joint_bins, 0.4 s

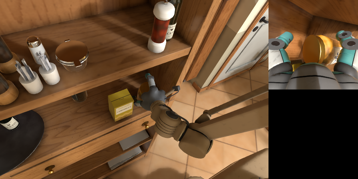R joints -31 37 162 -58 51 -111, 583 168 91, 88 -23 -41, -40 11 -91, 116, tips 0 -65 120, 61 35 119, -61 35 119. Torso joints 223. Camera 242 461 714, 48 -31 -82, -46 -89 7

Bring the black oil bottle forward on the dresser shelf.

126 125 131 127 130 130 232 128 123 128 127 128 129 129 128 129 128
